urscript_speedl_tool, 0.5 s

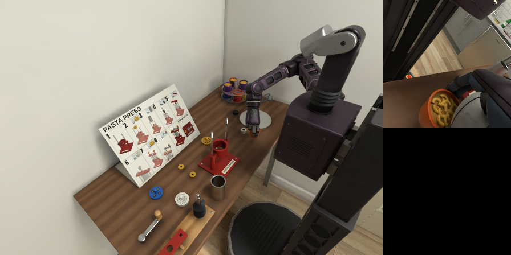R 252 663 715, 0 100 0, -14 0 -99, 44, tips 12 10 105, 20 68 105, 5 66 105, -8 34 50, -18 33 45. Base. Camera 739, -5 65 76, 100 8 0

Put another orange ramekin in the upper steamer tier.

speedl(in_tool([-0.049, -0.216, -0.068, 0.00, 0.01, 0.69]), a=5)
rq_move(162)
set_thumb([0.000, 0.000, 0.000])
set_index([0.000, 0.000, 0.000])
set_middle([0.000, 0.002, 0.000])
set_ring([0.000, 0.001, -0.003])
set_little([0.000, 0.002, -0.003])
set_base([0.000, 0.000, 0.000])
